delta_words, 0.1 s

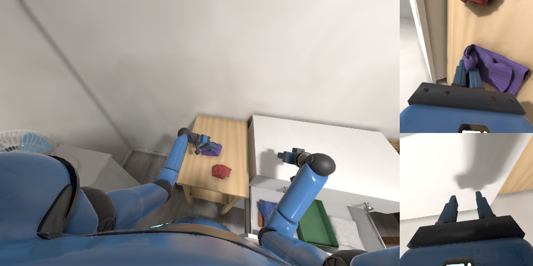R 430 597 324, 12 81 57, -98 0 21, 44. L 96 720 453, 83 56 -5, -55 83 11, 10. Base. Head 11 52. Camera 1054, 0 78 62, 100 0 0

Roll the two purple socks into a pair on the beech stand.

R right 0 L left 1 near 6 tipleft 4 open 10 B500500500
